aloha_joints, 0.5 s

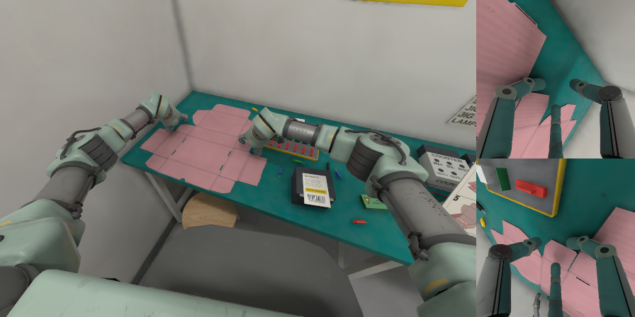R joints 76 9 -92 72 -144 70 82, 655 38 826, 47 21 -86, -79 53 -31, 49, tips 0 -34 147, 27 13 145, -29 17 147. L joints 65 36 -64 53 -151 63 57, 746 415 828, 59 17 -79, 44 75 49, 48, tips 0 34 147, 27 -12 146, -29 -17 146. Torso joints 343. Base. Head 9 49. Camera 102 12 1374, 64 10 -76, 15 -99 0
[1.129, 0.630, -1.108, 0.927, -2.641, 1.096, 0.988, 0.34, 0.000, 0.034, 0.147, 0.027, -0.012, 0.146, -0.029, -0.017, 0.146, 1.324, 0.158, -1.605, 1.258, -2.521, 1.217, 1.436, 0.34, 0.000, -0.034, 0.147, 0.027, 0.013, 0.145, -0.029, 0.017, 0.147, 0.343, 0.000, 0.000, 0.000, 0.151, 0.862]

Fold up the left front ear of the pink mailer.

[1.086, 0.736, -1.115, 1.118, -2.665, 1.192, 1.079, 0.39, 0.000, 0.034, 0.147, 0.032, -0.022, 0.147, -0.030, -0.017, 0.147, 1.317, 0.120, -1.608, 1.231, -2.530, 1.219, 1.449, 0.39, 0.000, -0.034, 0.147, 0.033, 0.020, 0.148, -0.029, 0.017, 0.147, 0.343, 0.000, 0.000, 0.000, 0.151, 0.862]
